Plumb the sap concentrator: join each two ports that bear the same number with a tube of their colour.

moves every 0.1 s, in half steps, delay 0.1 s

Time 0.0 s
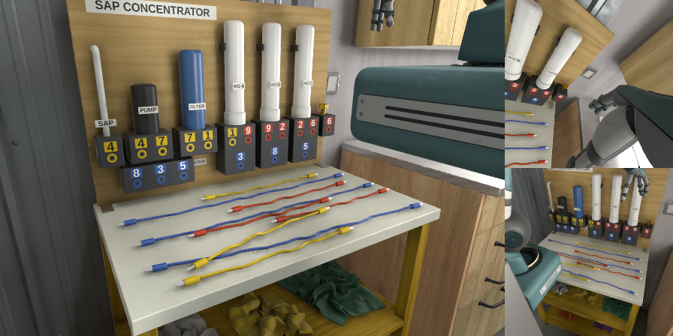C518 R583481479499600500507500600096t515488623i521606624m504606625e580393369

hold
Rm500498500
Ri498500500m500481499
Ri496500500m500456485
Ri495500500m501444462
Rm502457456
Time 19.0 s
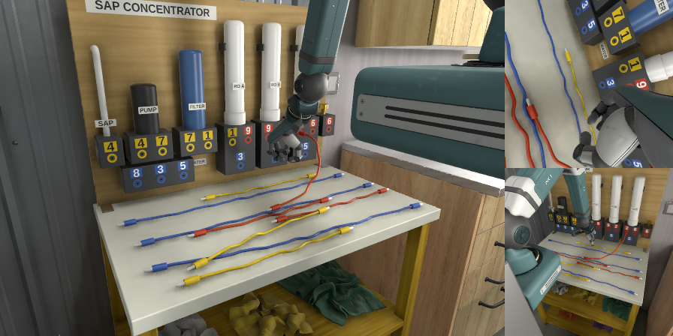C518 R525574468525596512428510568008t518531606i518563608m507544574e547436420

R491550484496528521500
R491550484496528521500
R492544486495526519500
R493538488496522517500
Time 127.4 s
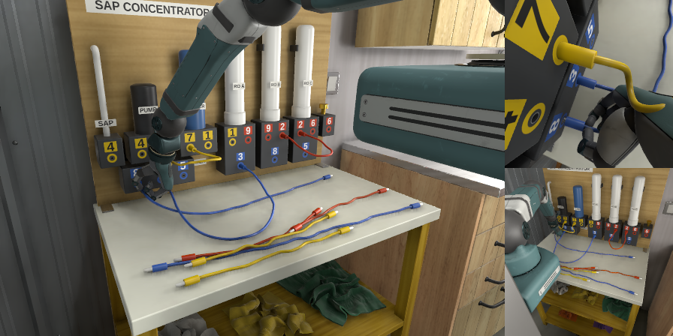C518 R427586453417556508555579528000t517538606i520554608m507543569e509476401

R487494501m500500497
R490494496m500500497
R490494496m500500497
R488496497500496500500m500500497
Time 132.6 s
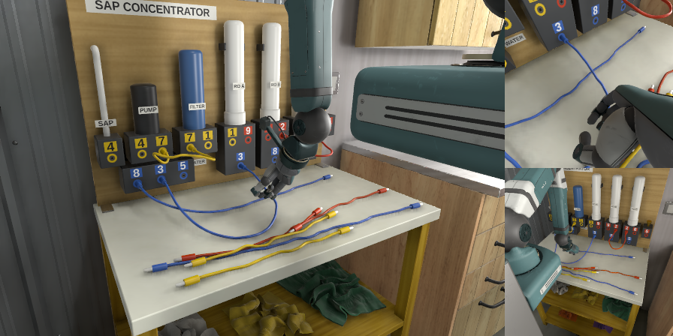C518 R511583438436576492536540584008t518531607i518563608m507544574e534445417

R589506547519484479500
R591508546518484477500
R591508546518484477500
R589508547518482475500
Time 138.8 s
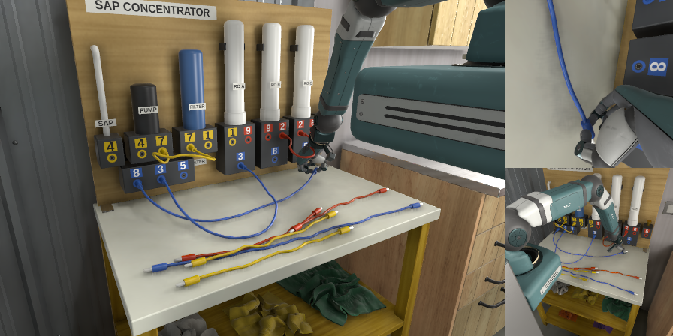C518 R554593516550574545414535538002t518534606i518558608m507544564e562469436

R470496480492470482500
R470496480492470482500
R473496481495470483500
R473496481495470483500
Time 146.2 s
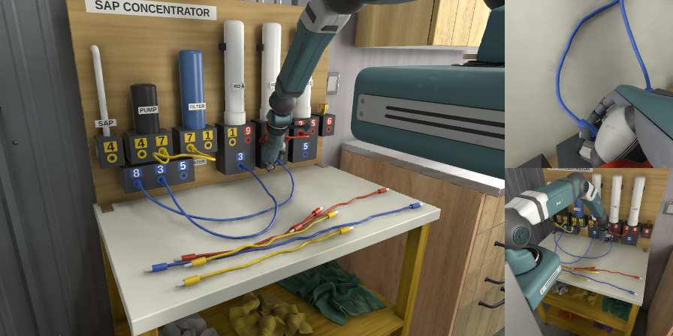C518 R522584516525561575442572461000t521536606i518558608m507545562e547469431

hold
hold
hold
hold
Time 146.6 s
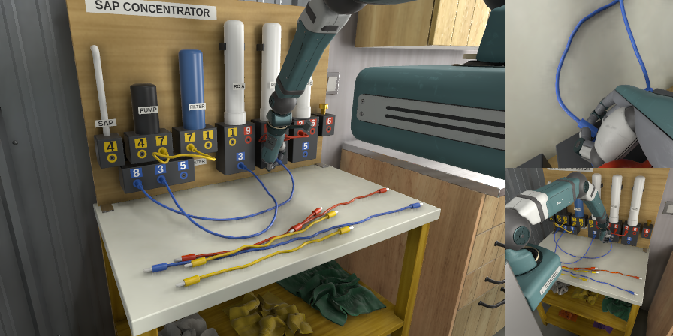C518 R522584516525561575442572461000t521536606i518558608m507545562e547469431

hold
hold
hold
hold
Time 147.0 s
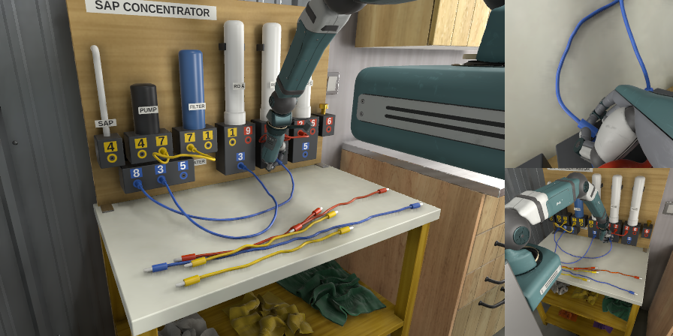C518 R523584516525561575442572461000t521536606i518558608m507545562e547469431

R509498490
R519498473
R532500452497502499500
R539500438498504501500
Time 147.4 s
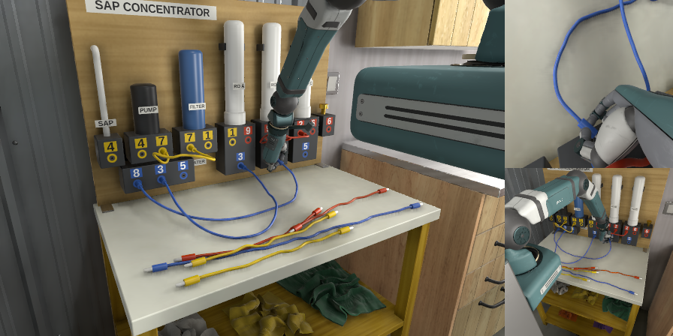C518 R525584512525561575442572461000t520536606i518558608m507545562e548463431

R539500438500510504500
R536500446500518506500
R528500458500526511500
R522500469502530514500
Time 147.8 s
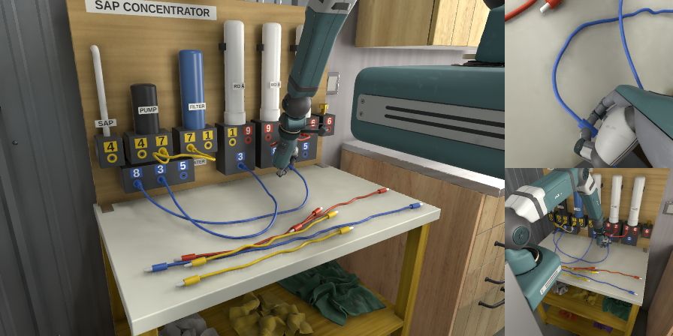C518 R533584499530562572436569467000t520536606i518558608m507545562e550454429

R517500473502532514500
R517500473500532515500
R517500473501532517500
R518500475503532516500
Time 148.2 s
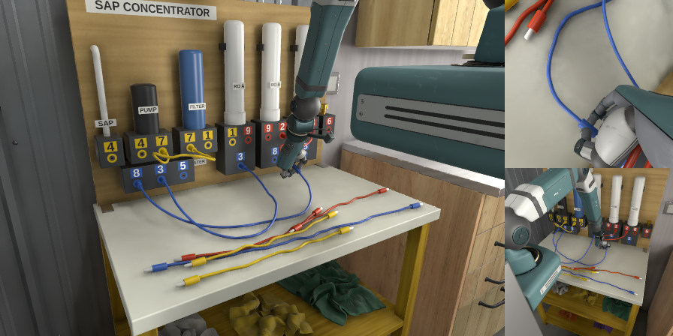C518 R537584492540566563421560487000t520536606i518558608m507545562e551451429

R518500475503532516500
R518500475501532517500
R518500475501530517500t500514492i503485491
R520502476503530516500t499510495i502488494
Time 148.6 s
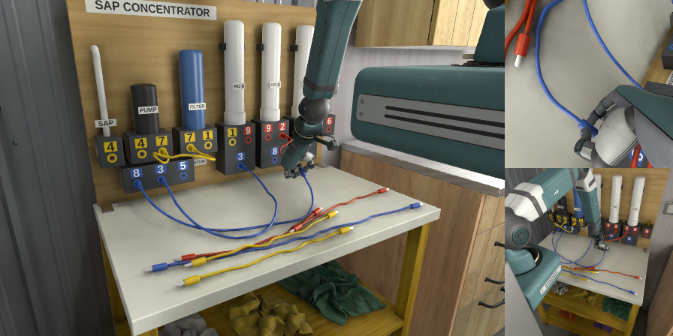C518 R541584486545571554413549507000t520536606i518558608m507545562e553449428

R520504476501530519500t499507497i502492496
R520504476501532519500
R521504478501532519500
R523506482501530519500
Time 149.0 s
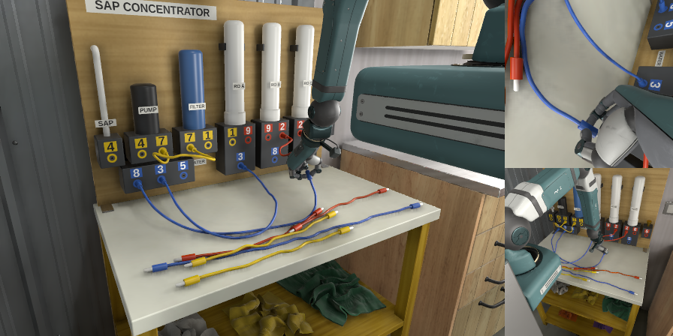C518 R545585481546576546411538526001t518535606i519558608m507545562e555448429

R523508488501530519500
R525512492501530519500
R525516498501530519500
R522520501501530519500
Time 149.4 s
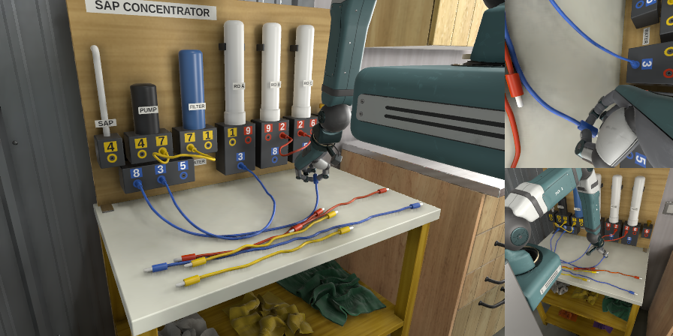C518 R551588479544583535416524549001t518535606i519558608m507545562e558450431

R519522503504530520500
R517526504504530520500
R513526505502528521500
R512526503502528521500
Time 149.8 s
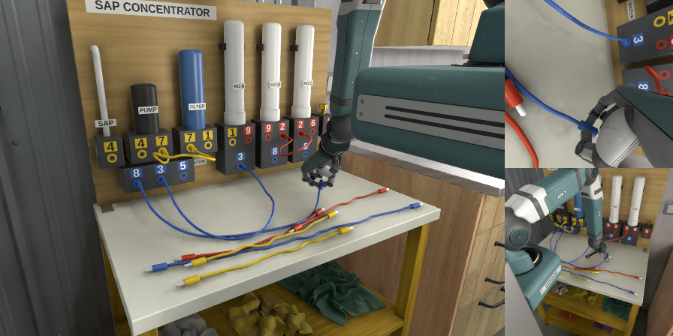C518 R554594479538589527427510567001t518535606i519558608m507545562e561455433

R510524504503524518500t502508496
R508520503502520514500
R503514503502514510500
R503508503501508508500
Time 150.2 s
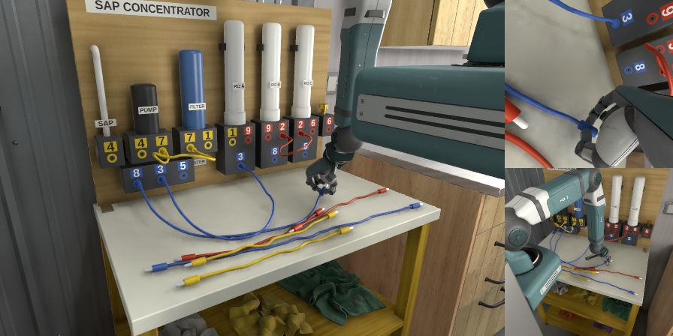C518 R555598480531592523436502577001t518535606i519558608m507545562e562460435

R503504501502504504500
hold
hold
hold
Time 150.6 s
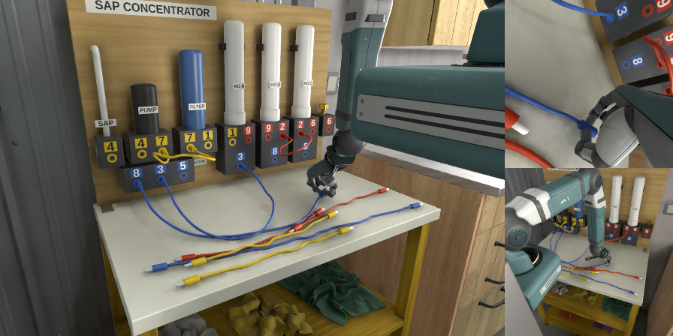C518 R555599480530593523439500579001t519535606i519558608m507545562e563461435

R503504501504494494500t502506497i500493496
R506508504511488489500t502505498i500494497
R509512507515484485500
R511512506519480483500t501505498i501495498
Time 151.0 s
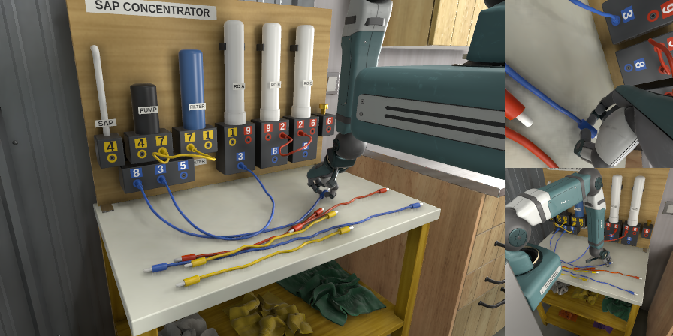C518 R556600481534589532432499574002t520535606i518558608m507545562e563464435

R513512505520480481500t500504498m500500501
R514508507520482481500i501496498
R512506508517486484500t499504498m500500502
R509504507512490488500
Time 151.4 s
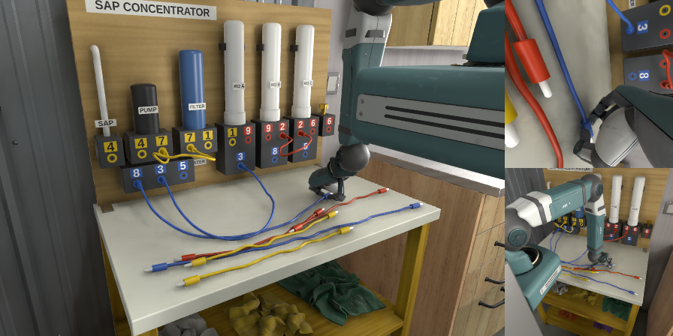C518 R559601483540577549423499564003t519534606i519558609m507545564e563470436

R506504504506494493500t500505498i500495497
Ri501494497m500500499
Rt501506498
R503502501500500500500i501493497
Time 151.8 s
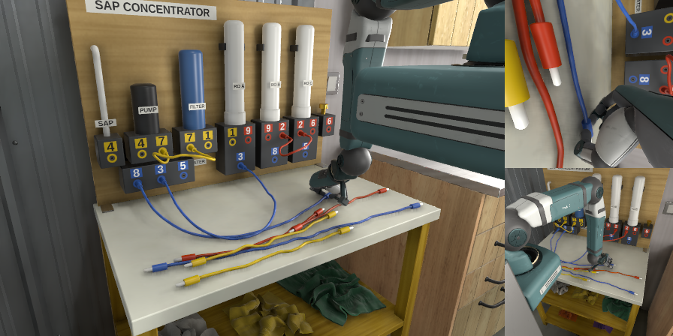C518 R560601483541575551422500562003t519534606i519559608m507545563e564471436

Rt501509496i501491495
Rt501514493i502487492m500500501
R500500500t502518490i504483489
R498490501499498498500
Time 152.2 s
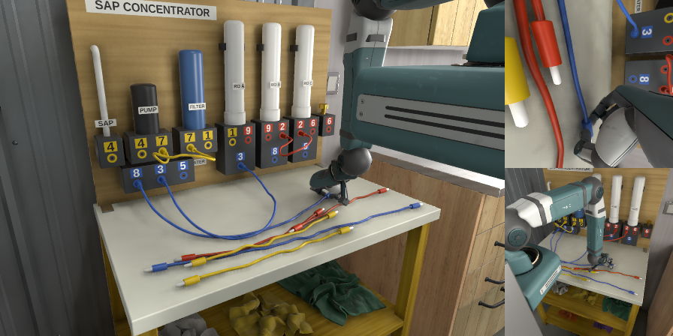C518 R560601483541575551422500562003t519534606i518559608m507545564e564471436

R497478503498494494500t502516491i504484490m500500499
R494466502496488486500t501512494i503488493m500500498
R491462499494482481500t500508496i502491495
R485466491495478478500
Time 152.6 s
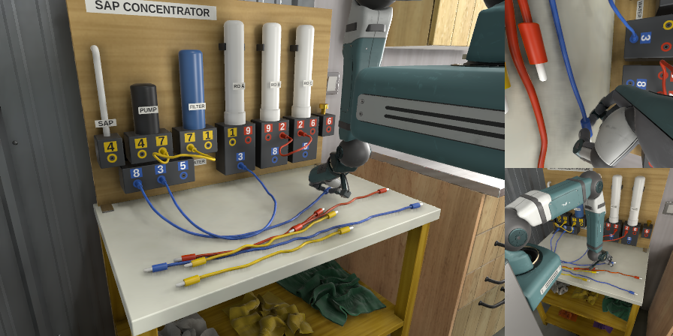C518 R558594484544572554416511554002t520534607i520558609m507545562e563463435

R479474481494476476500
R475486472494472476500
R472498469495472478500
R468506475495472478500
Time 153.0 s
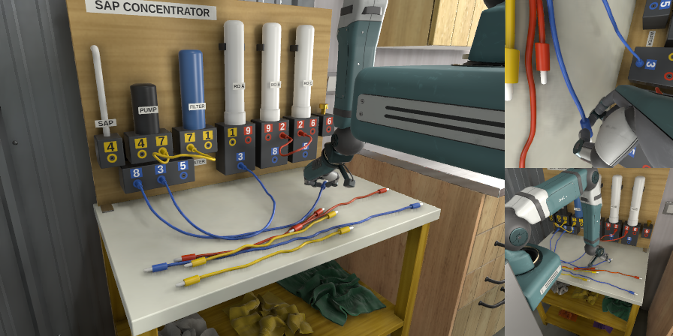C518 R554591479544567559411526537003t520534607i519558608m507545562e558458433

R464508487495472478500
R463508505495472478500
R463506520495472478500
R466502532495472478500
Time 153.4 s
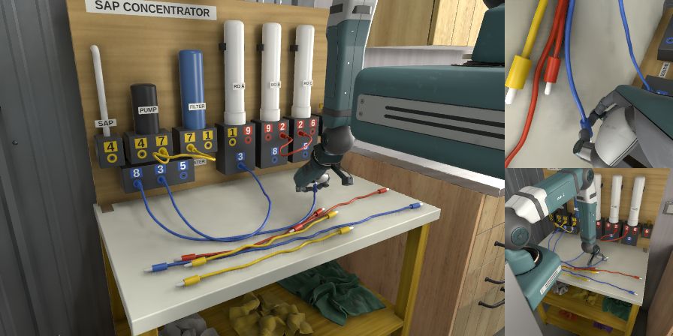C518 R545593480541561568411544514003t520534607i519558608m507545562e553458431

R469500539495472478500t500510495m500500501
R470498543495472478500
R472496542495472478500
R472494542495472478500t500509496
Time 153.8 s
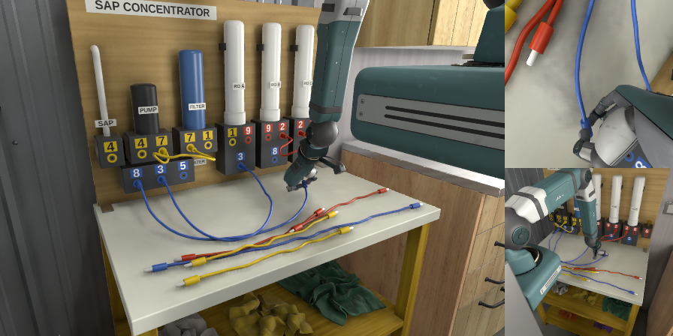C518 R539592490536557574419558494002t520534607i519558608m507545563e551458431

R473494544495470478500
R473490544495470478500t500510495
R474486541493470479500
R474484541494470481500t500509496
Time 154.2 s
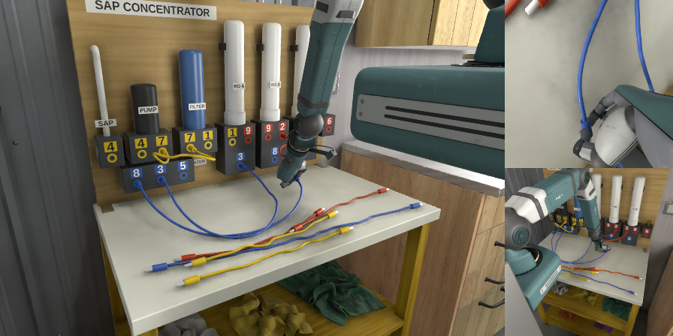C518 R533590499528555579433570475002t520534607i519558608m507545563e549460431

R474482541495472483500t500510495
R476480541496478486500t500509495
R477480538499486492500
R481486532498494496500t500509496
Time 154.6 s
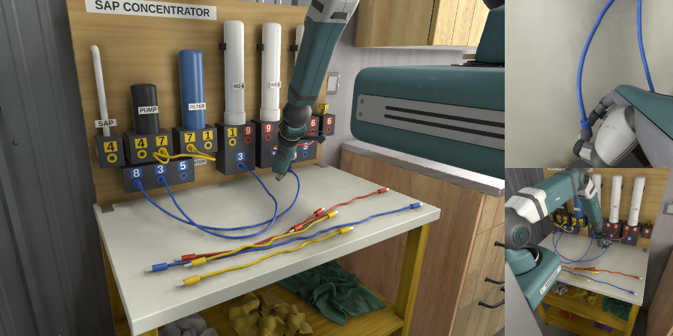C518 R528586507521554581443574465003t520534607i519558608m507545563e548461431

R486490523
R492494512
hold
R497500499
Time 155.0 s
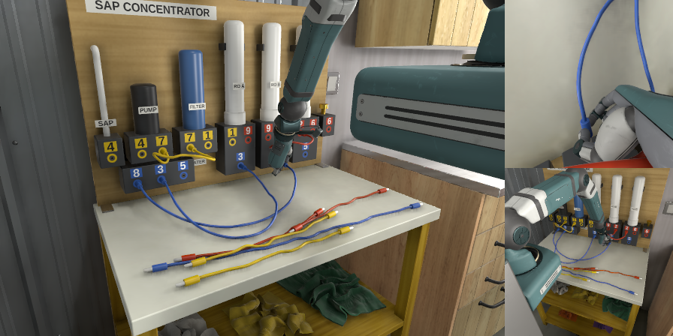C518 R527585510521555581444575464002t520534607i519558608m507545563e548462431

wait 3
R496500500
hold
hold
R497500499500500500500
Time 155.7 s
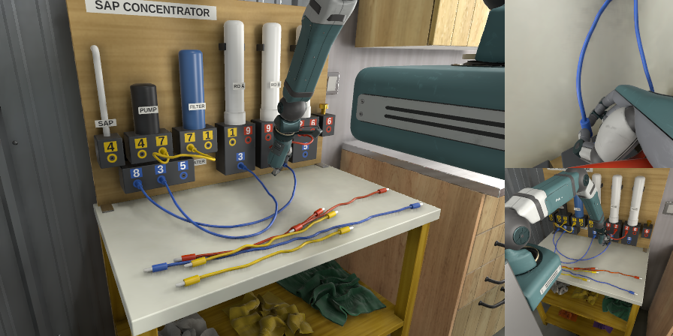C518 R526585510521555581444575464002t520534607i519558608m507545563e548462431

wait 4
R493500505
R491498508500498500500
R489498509
R487498510t498508495
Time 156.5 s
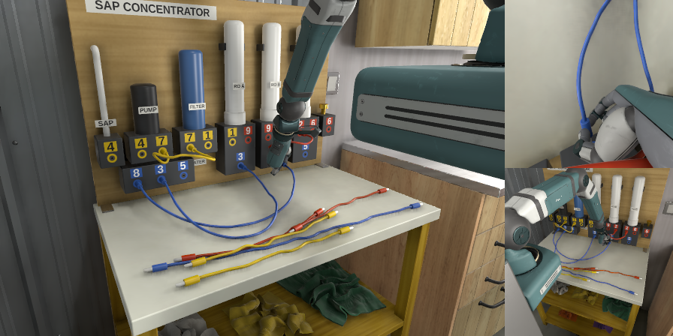C518 R525584512520554581444575464002t520534607i519558608m507545563e548463431

R489500511
R491500510
R492500508
R492498508t500510495i502490494
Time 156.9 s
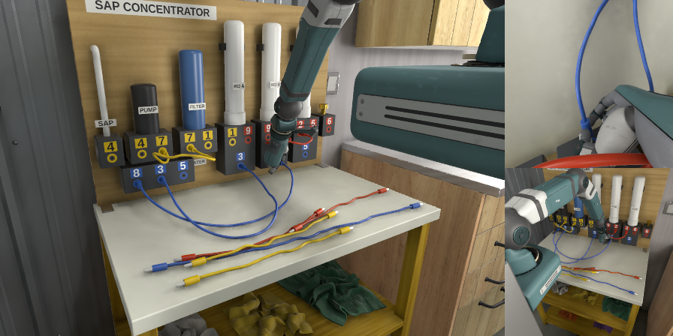C518 R524584513520554581444575464003t519534606i519558608m507545563e547465431

Rt499509496i501491495
hold
Rt499510495i501490494
Rt500512494i503488493
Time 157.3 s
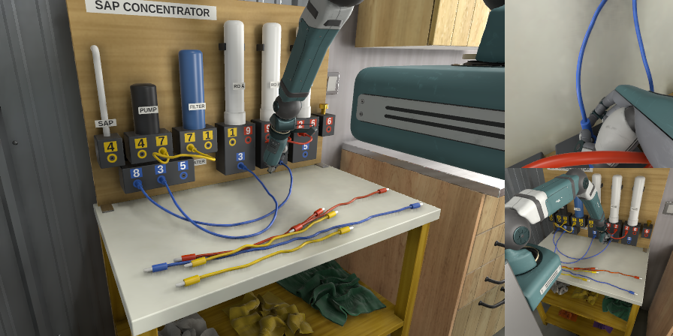C518 R523584514520555581444575464003t519534606i518558608m507545563e547465431

Rt500515492i503486491
R494500502t501516491i503484490
R493500505t501518490i501483489
R492496508i502483489
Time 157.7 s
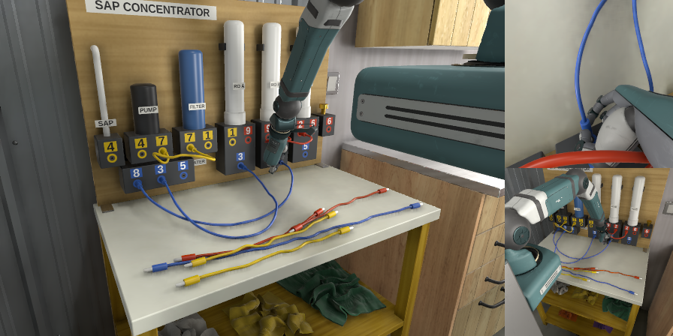C518 R523584514520555581444574464003t519534607i519558609m507545563e547466431

R495492509
R496494510
R496498510
R493498509
